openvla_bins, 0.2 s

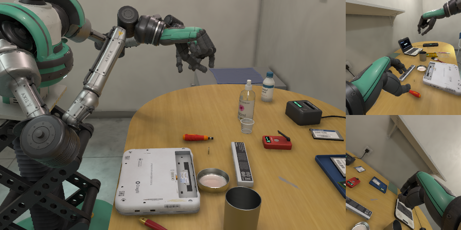R 87 -124 809, 55 80 23, 83 -51 -21, 0, tips 16 35 123, 16 56 123, 7 44 74, -9 40 65, -21 39 59. L 46 -163 1105, -10 98 -18, -71 5 70, 39, tips 15 -20 124, 23 -74 125, 7 -74 125, -10 -40 66, -21 -39 59. Camera 574, 0 -90 -43

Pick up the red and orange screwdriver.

132 146 150 104 89 136 0 127 124 129 127 131 130 128 128 129 128 128 129 128 128 129 132 149 128 149 156 120 105 128 128 128 128 128 128 128 128 128 128 128 128 128 128 128
